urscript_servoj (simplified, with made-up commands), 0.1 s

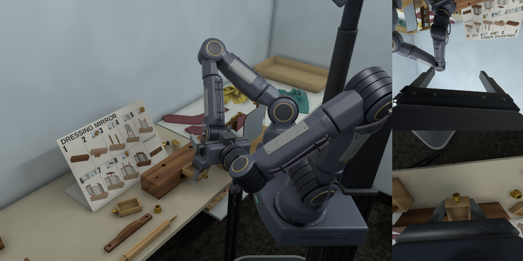R joints 9 52 34 129 -95 59 -38, 368 -130 77, 22 -19 -96, 66 76 0, 56. L joints 16 -7 -6 128 64 76 51, 340 132 427, 31 -94 -16, 95 30 7, 110. Torso joints 576. Base. Camera 398 975 983, -1 -84 -54, -100 1 0
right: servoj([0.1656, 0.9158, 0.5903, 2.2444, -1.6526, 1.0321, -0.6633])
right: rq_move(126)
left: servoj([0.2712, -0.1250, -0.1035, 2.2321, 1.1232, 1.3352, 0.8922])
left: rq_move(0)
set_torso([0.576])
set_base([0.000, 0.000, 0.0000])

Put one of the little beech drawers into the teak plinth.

right: servoj([0.1651, 0.9987, 0.5266, 2.2260, -1.7620, 1.0175, -0.6069])
right: rq_move(149)
left: servoj([0.2715, -0.1259, -0.1039, 2.2333, 1.1230, 1.3362, 0.8912])
set_base([0.000, 0.000, 0.0001])
